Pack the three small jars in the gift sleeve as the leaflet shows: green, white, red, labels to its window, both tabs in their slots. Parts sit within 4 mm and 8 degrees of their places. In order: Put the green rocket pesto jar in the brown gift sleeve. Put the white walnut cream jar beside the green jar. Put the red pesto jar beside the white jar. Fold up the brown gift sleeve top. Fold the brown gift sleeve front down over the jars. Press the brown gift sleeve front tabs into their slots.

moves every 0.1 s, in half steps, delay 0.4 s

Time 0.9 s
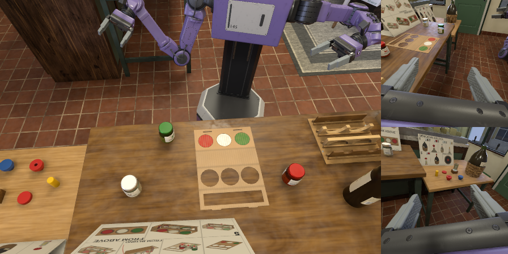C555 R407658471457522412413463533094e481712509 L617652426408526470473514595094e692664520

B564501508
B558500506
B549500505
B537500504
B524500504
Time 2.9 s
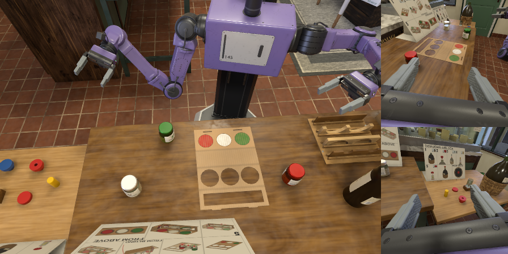C555 R398657413463517408410467530094e472712452 L609652378410526466468514594094e681664473

R494468515406480471500
R493470520406480471500
R491470523406482471500
R490472525406482471500
R489474526406482471500
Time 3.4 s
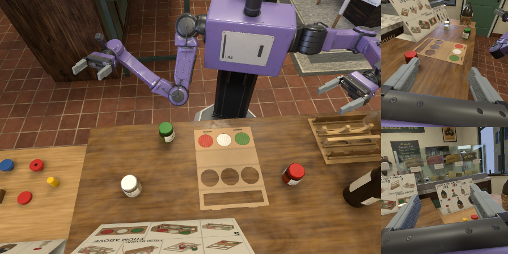C555 R397652415473469409404501528094e480704433 L609652378410526466468514594094e681664473

R489476526406480471500
R488478528406480471500
R488480528406480471500
R487484530406480471500
R485486531406480471500
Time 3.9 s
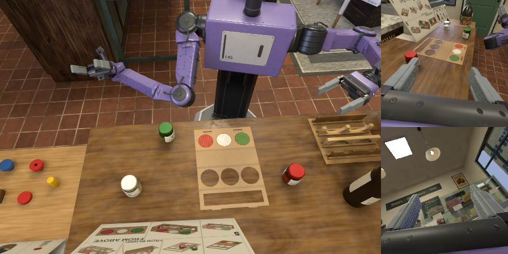C555 R395646420472424441405532504094e486687416 L609652378410526466468514594094e681664473

R485488531406480471500
R484492530406482471500
R486494527407482469500
R489500522407484469500e504328512
R498502513406484466500e505318531
